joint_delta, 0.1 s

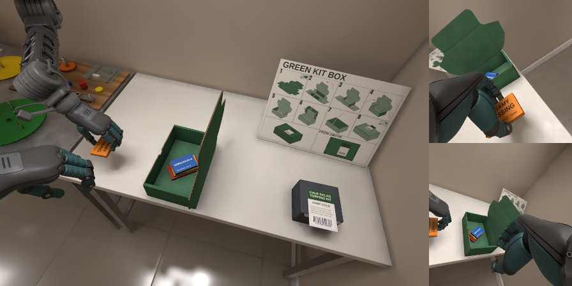R joints 7 67 -32 123 67 -38 -13, 433 -209 1088, 11 13 -99, 62 76 17, 30, tips 15 24 125, 21 69 125, 4 70 125, -12 70 121. L joints -10 9 -51 106 -34 -71 59, 321 -14 916, 0 0 -100, -100 -3 0, 45, tips 15 -14 124, 21 -74 126, 4 -74 125, -13 -74 122. Torso joints 578. Base. Camera 706 -321 1455, -9 60 -79, 97 24 7

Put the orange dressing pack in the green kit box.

R500499500500500499500499t500500500i500500501r500500500 L598548524485677564345485t501488499i500508499m500503499r500501500
